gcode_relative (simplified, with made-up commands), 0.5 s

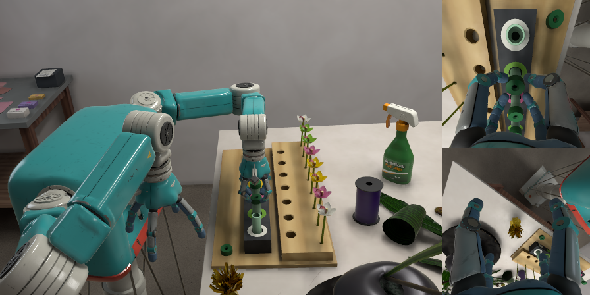R 270 -261 310, 0 0 -100, 0 100 0, 126, tips 0 -73 123, 72 0 123, 0 72 123, -72 0 123. L 383 143 122, -1 0 -100, -59 -81 1, 39, tips 0 26 122, 26 0 122, 0 -27 122, -25 0 122. Base. Camera 562 -931 869, -21 85 -47, 98 20 -7

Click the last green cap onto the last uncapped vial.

T2 G91 G1 X-38.2 Y-68.8 Z19.6 A0.0 B0.0 C0.0 S43.3
T2 M100 (thumb) 0.0 0.3 1.1
T2 M100 (index) -0.8 0.0 1.0
T2 M100 (middle) 0.0 0.9 0.6
T2 M100 (ring) 0.2 0.0 1.0
